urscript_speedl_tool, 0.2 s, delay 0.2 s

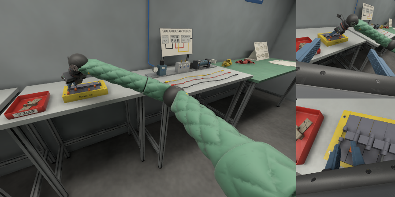R -458 289 664, -59 72 37, 54 0 84, 24. L -499 127 220, 30 7 95, 95 1 -30, 110. Base. Camera 1230, 0 50 87, 100 -1 0

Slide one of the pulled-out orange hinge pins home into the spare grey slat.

speedl(in_tool([-0.014, -0.049, -0.011, -0.47, 0.00, 0.50]), a=5) # right
rq_move(200) # right
speedl(in_tool([0.000, 0.000, 0.000, 0.00, 0.00, 0.00]), a=5) # left
rq_move(0) # left
set_base([0.000, 0.000, 0.00])
